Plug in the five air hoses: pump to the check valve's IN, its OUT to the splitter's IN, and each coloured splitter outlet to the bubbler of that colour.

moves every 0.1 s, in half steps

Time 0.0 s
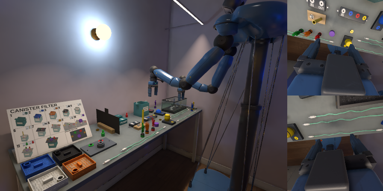C509 R607572632500600500559500581094e669534586 L523551565500600500559500581094e582518518

hold
R504504499500498500500 L501506498500502500500
R511510498503494499500 L499518496497506501500
R521516495503488497500 L501534490495512502500
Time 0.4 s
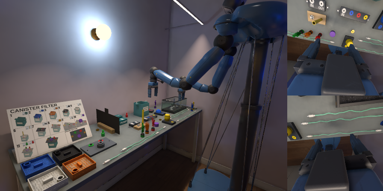C509 R609574632501600501556499583094e670534585 L522554564499600499561501579094e583518518

R530522494503480497500 L505548485492518504500
R541530491505474493500 L512558479489524502500
R546534489505472491460 L519562471487528502460
R549532488504470489460 L524560462485530501460
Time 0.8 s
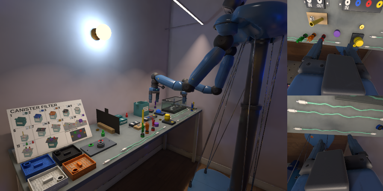C509 R618580630506600505538493592072e676536580 L525567559497599490575509565073e587522515

R551528488503468486460 L528554457483530500460
R553524487503470484500 L533548454483528500471
R551522486502470482500 L536542451483528500500
R551518486502472482500 L540538448482528498500
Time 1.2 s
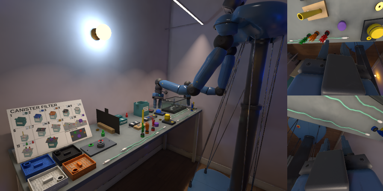C509 R629586627517598509514488598039e683537575 L533578548493597478588516545036e595528510

R551516486503472480500 L542532447480528497500
R551514486503472480500 L543528445480528497500
R553512487501474479500 L543526443478528496500
R553508487502476477500 L543524443478526496500
